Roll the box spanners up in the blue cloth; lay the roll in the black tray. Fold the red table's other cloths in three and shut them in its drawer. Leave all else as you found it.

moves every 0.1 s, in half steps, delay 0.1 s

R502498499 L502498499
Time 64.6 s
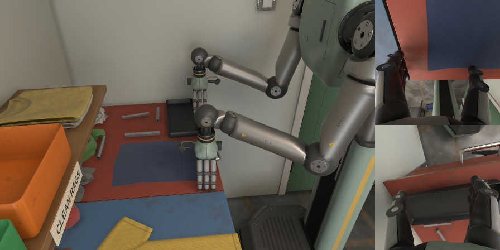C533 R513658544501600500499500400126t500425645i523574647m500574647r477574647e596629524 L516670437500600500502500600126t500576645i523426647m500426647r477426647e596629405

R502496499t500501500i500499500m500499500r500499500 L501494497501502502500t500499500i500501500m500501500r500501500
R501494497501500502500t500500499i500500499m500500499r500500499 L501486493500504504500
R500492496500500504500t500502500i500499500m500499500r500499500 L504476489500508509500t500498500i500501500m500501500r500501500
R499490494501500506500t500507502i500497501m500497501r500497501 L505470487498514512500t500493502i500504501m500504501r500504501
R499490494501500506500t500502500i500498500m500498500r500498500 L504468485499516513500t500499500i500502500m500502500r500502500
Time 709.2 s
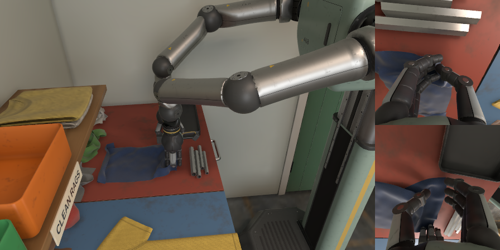C533 R480666488505600502594494533029t500476645i523523646m500522647r477523647e524557531 L486669448499600503504503400000t500504643i523501643m500488647r477500643e536572399

R492508501502512499500t500499500i500501500
R494510500502512499500
R496510501
R498510501500502500500
R500510500
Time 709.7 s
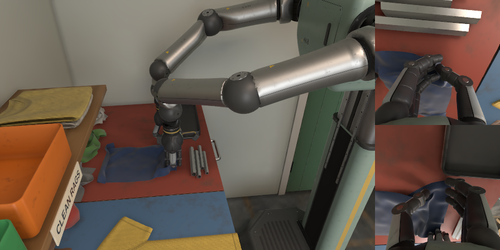C533 R478669488506600502597493525031t500475645i523524646m500524647r477524647e524560528 L486669448499600503504503400000t500504643i523501643m500488647r477500643e536572399

R503510501
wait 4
R504500499
hold
R504502499
hold
Rt500499501
Rt500501501i500499500m500498500r500498500
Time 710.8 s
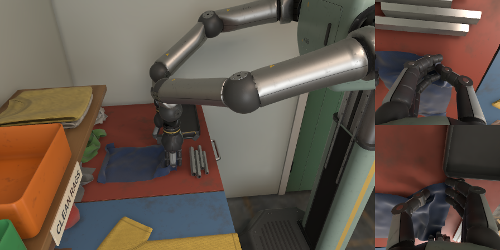C533 R478671488506600502597494525031t500475645i523524646m500524647r477523647e524561526 L486669448499600503504503400000t500504643i523501643m500488647r477500643e536572399

R504502501t500503499
Rt500509498i500495499m500494499r500495499
Rt500514495i500492498m500492498r500492498
Rt500513496i500492498m500492498r500492498
Rt500511496i500493498m500493498r500493498
R504498499t500504500i500497500m500496500r500497500
R504500499t500499502m500499501
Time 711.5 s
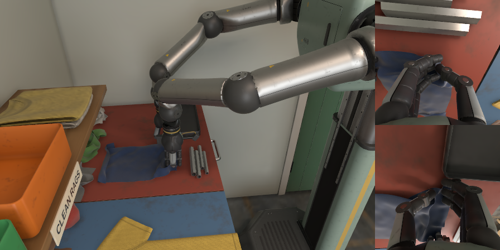C533 R478672488506600502597493525006t500490640i523515644m500514645r477514645e524562526 L486669448499600503504503400000t500504643i523501643m500488647r477500643e536572399

Rt500496503i500501501r500501501
R502500499i500500501r500500501
R502502499t500497502
Rt500496502i500500501m500501501r500500501
hold
Rt500495502i500501501m500502501r500502501
Rt500494502i500502501m500504501r500503501
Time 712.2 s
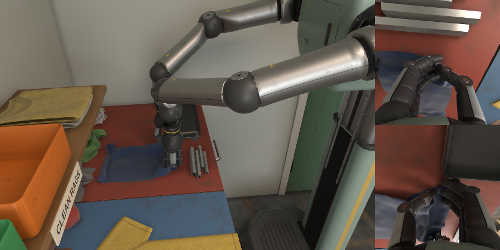C533 R478672488506600502597493525008t500488643i523515646m500513646r477514646e524562526 L486669448499600503504503400000t500504643i523501643m500488647r477500643e536572399

Rt500493502i500503500r500504500
Rt500492502m500505500r500504500
Rt500491503i500502500m500504501r500504501
R502502499t500494502m500502500r500502500
Rt500500501i500498500m500498500r500498500
R502502499t500505499i500495499m500495499r500495499
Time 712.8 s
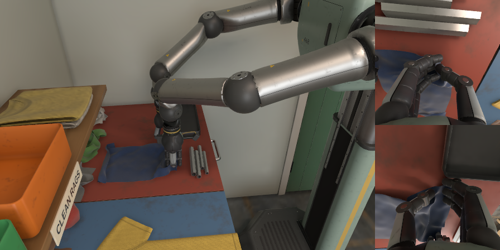C533 R478672488506600502597493525014t500485643i523518646m500518646r477518646e524562526 L487669448499600503504503400000t500504643i523501643m500488647r477500643e536572399

Rt500510497i500493498m500492498r500493498
Rt500511496i500493498m500492498r500493498
R504500501t500510496i500494498m500493498r500494498
Rt500506498r500496499
R504500501t500502500i500499500m500496500r500499500
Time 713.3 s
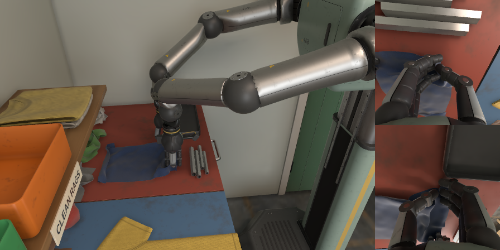C533 R478672488506600502597493525000t500493641i523510645m500511645r477510644e524562526 L486669448499600503504503400000t500504643i523501643m500488647r477500643e536572399

R504502501t500499501i500501501m500497500r500501501
Rt500498501i500502501m500498500r500502501
Rt500499501i500501501r500501501
Rt500501500m500498500
R502502499t500503499i500499500m500497500r500499500
Rt500509496i500495498m500494498r500496498
Rt500510495i500494498m500493498r500495498
Rr500495499
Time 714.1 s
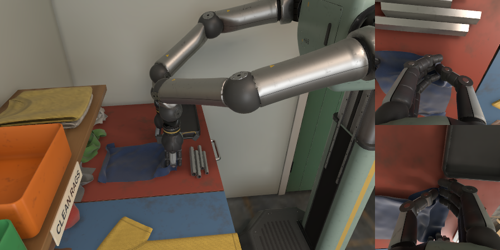C533 R478672488507600502597493525000t500493642i523509645m500511645r477509645e524562526 L486669448499600503504503400000t500504643i523501643m500488647r477500643e536572399

Rt500509496m500492498
Rt500509496
Rt500510496i500499500
Ri500499500m500491497r500499499
Rm500490497
Rt500510495i500499500r500498500
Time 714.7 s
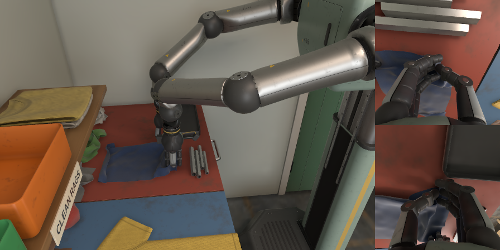C533 R478672488506600502597493525000t500495642i523504643m500512646r477504643e524562526 L486669448499600503504503400000t500504643i523501643m500488647r477500643e536572399

Ri500499500
R504502501 L502496499
R504494501501502502500i500499500m500489497 L501490496
R502484499499504504500 L497480492501500502500
R501474497497506505500t500510495i500499500 L497472491499500503500
R501466497498508507500t500510495i500499500m500488496r500499500 L497468491499500503500
R501460497499508509500 L494464489499500504500e492476490
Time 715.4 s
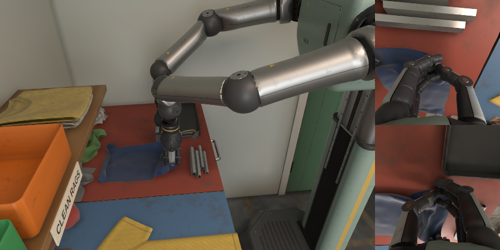C533 R478668488503600501598496521000t500497641i523502643m500512647r477502644e524559531 L485665447498600502504502400000t500504643i523501643m500488647r477500643e535569396

R502460499499510509500i500499500 L493462485497500505500e491466490
R499458498499510509500i500499500m500486495r500499500 L491460486e492468496
R497460497499508509500 L490460489499498503500e493468498
R491460497498508507500t500507497i500499500 L486462490499498504500e490462501
R486462496499506504500i500499500r500499500 L484464490499500504500e492468503
